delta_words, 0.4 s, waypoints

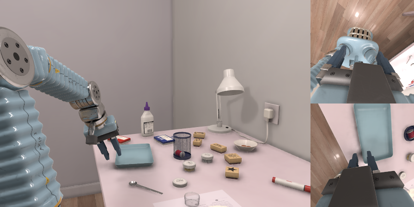R -145 297 774, 24 90 36, 95 -30 9, 30. L -481 91 418, 0 100 0, 73 0 68, 94. Camera 1010, 0 18 98, 100 2 0

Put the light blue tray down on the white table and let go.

R left 21 up 69 near 2 tipaway 0 open 30 L right 0 tipaway 0
